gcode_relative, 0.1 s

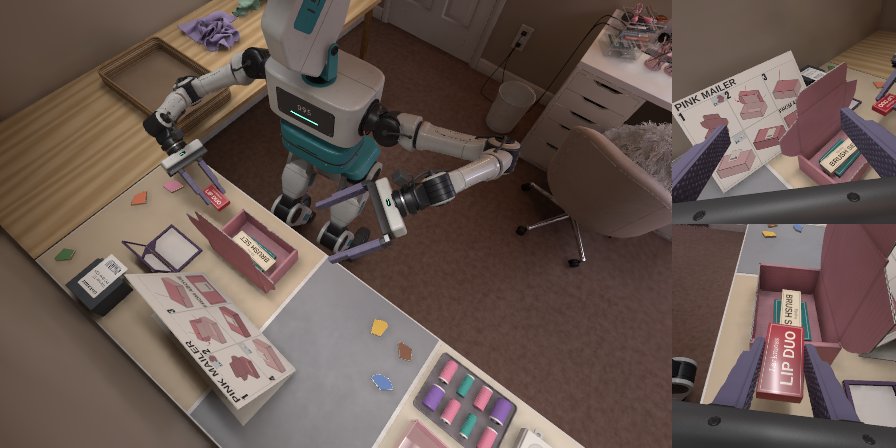R 453 -130 142, 17 81 -56, 98 -20 0, 44. L 469 287 379, 65 -65 -41, -71 -71 0, 128. Base. Camera 813 474 1132, -43 -21 -88, -53 85 6

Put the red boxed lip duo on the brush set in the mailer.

T1 G91 G1 X7.3 Y21.8 Z-0.6 A-0.2 B-0.1 C0.2 S32.9
